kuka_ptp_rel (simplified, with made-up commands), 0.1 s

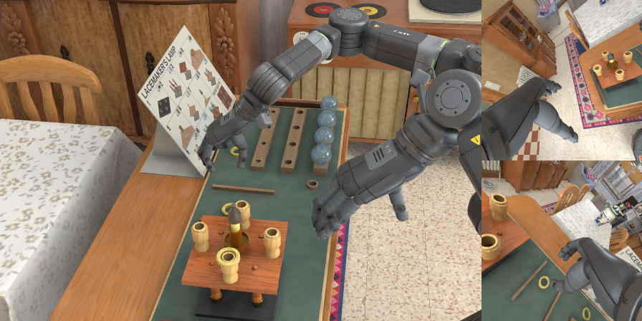R joints 95 43 -94 93 64 -66 55, 581 -197 199, 0 0 -100, 100 1 0, 50, tips 15 14 125, 23 79 125, 7 79 125, -10 40 66, -21 39 59. L joints 115 59 -67 116 90 -104 57, 380 245 432, 0 0 -100, -100 0 0, 96, tips 15 12 123, 21 -106 124, 4 -106 125, -13 -107 122, -28 -104 102. Torso joints 363. Base. Camera 545 818 994, 0 -79 -61, -100 4 -6

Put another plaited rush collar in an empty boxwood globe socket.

R: PTP_REL {A1 -2.19, A2 1.04, A3 -0.72, A4 -0.35, A5 -1.72, A6 2.53, A7 0.07}
R: GRIP(49.6)
L: PTP_REL {A1 -0.11, A2 0.04, A3 -0.05, A4 0.04, A5 -0.08, A6 0.10, A7 -0.01}
